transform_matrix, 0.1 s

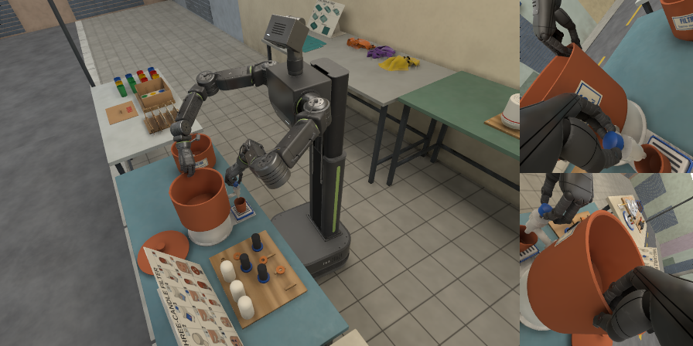R 583 -17 984, 29 3 -96, -10 99 0, 0, tips 13 31 103, 19 44 104, 5 43 105, -8 35 47, -18 35 42. L 406 67 920, 3 3 -100, -97 25 -2, 18, tips 12 -24 104, 19 -54 105, 5 -55 105, -9 -36 47, -18 -35 43. Base. Camera 589 1078 1858, -22 -72 -66, -92 38 -11
right matrix: -0.952 -0.100 0.288 0.583 -0.097 0.995 0.026 -0.017 -0.289 -0.003 -0.957 0.984; gripper: 0.000; thumb: 0.013 0.031 0.103; index: 0.019 0.044 0.104; middle: 0.005 0.043 0.105; ring: -0.008 0.035 0.047; little: -0.018 0.035 0.042
left matrix: -0.250 -0.968 0.027 0.406 -0.967 0.251 0.034 0.067 -0.040 -0.017 -0.999 0.920; gripper: 0.018; thumb: 0.012 -0.024 0.104; index: 0.019 -0.054 0.105; middle: 0.005 -0.055 0.105; ring: -0.009 -0.036 0.047; little: -0.018 -0.035 0.043
base: 0.000 0.000 0.000

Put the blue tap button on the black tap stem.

right matrix: -0.952 -0.099 0.288 0.583 -0.097 0.995 0.024 -0.017 -0.289 -0.005 -0.957 0.984; thumb: 0.022 0.076 0.065; index: 0.013 0.019 0.088; middle: 0.002 0.019 0.086; little: -0.018 0.035 0.043
left gripper: 0.003; thumb: 0.013 -0.032 0.102; index: 0.019 -0.049 0.104; middle: 0.005 -0.051 0.104; ring: -0.009 -0.036 0.046
base: 0.000 0.000 -0.001
